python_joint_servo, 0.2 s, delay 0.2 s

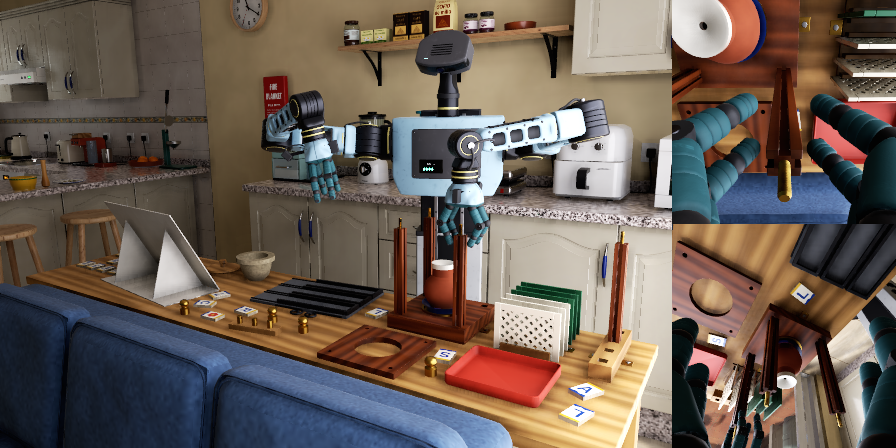R joints 106 73 -87 112 -68 98 34, 409 -275 340, -3 21 -98, -99 -16 0, 112, tips 19 -66 131, 19 66 131, -19 66 131, -19 -66 131. L joints 106 28 -104 100 102 -81 -42, 452 66 240, 0 0 -100, 37 93 0, 35, tips 18 25 131, 19 -26 131, -19 -26 131, -19 26 131. Torso joints 719. Base. Camera 1811 119 556, -95 -25 -20, -25 97 -2
right.servo_j([1.855, 1.269, -1.524, 1.954, -1.191, 1.716, 0.593])
right.gripper.move(0.112)
right.move_thumb(0.019, -0.066, 0.131)
right.move_index(0.019, 0.066, 0.131)
right.move_middle(-0.019, 0.066, 0.131)
right.move_ring(-0.019, -0.066, 0.131)
left.servo_j([1.842, 0.483, -1.820, 1.745, 1.786, -1.416, -0.734])
left.gripper.move(0.035)
left.move_thumb(0.018, 0.025, 0.131)
left.move_index(0.019, -0.026, 0.131)
left.move_middle(-0.019, -0.026, 0.131)
left.move_ring(-0.019, 0.026, 0.131)
torso.move(0.719)
base.move(0.000, 0.000, 0.000)

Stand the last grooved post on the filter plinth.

right.servo_j([1.856, 1.269, -1.523, 1.954, -1.190, 1.717, 0.593])
left.servo_j([1.932, 0.488, -1.765, 1.719, 1.880, -1.509, -0.760])
left.gripper.move(0.033)
left.move_thumb(0.018, 0.024, 0.131)
left.move_index(0.019, -0.025, 0.131)
left.move_middle(-0.019, -0.025, 0.131)
left.move_ring(-0.019, 0.025, 0.131)
